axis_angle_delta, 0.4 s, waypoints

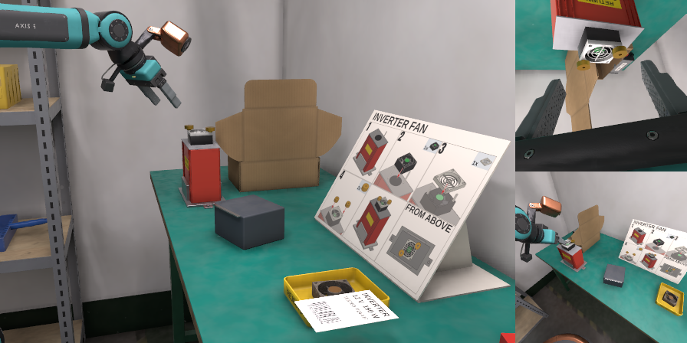R 595 6 279, 66 1 -75, 0 100 0, 78. Camera -136 -1016 411, 70 67 -25, 69 -72 0

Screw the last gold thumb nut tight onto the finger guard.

position: -2.3 -0.5 0.8; rotation: 0.01 -1.00 -0.06 9.1
